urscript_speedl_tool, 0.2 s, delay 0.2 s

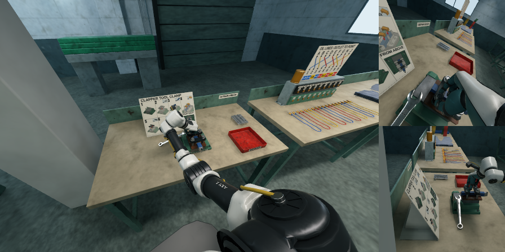R 1 574 616, -9 97 22, 92 0 39, 7, tips 15 31 125, 16 64 126, 6 44 74, -10 40 66, -21 39 60. Base. Camera 1568, 0 65 76, 100 0 0

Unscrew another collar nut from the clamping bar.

speedl(in_tool([0.000, 0.000, 0.000, 0.00, 0.00, 0.00]), a=5)
rq_move(255)
set_thumb([0.005, 0.047, -0.017])
set_index([0.009, -0.047, -0.019])
set_middle([0.001, 0.003, -0.011])
set_ring([0.000, 0.000, -0.013])
set_little([0.005, 0.000, -0.011])
set_base([0.000, 0.000, 0.00])
